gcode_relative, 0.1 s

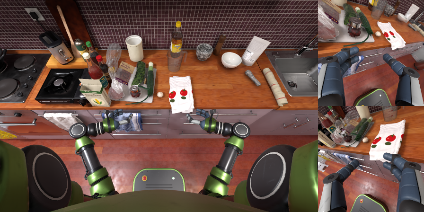R 443 -197 1010, 73 50 -46, 42 -87 -27, 56, tips 0 -37 146, 12 36 147, -12 36 146. L 442 185 1010, 74 -50 -46, -43 -87 26, 55, tips 0 37 145, 12 -36 147, -12 -36 146. Base. Head 0 60. Camera 99 -6 1700, 50 0 -87, 0 -100 0

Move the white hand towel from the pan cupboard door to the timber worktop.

T1 G91 G1 X-0.1 Y0.8 Z0.2 A0.0 B0.0 C0.0 S56.4
T2 G91 G1 X-0.1 Y0.8 Z-0.1 A0.0 B0.0 C0.0 S55.9
M100 (base) 0.3 9.9 0.0
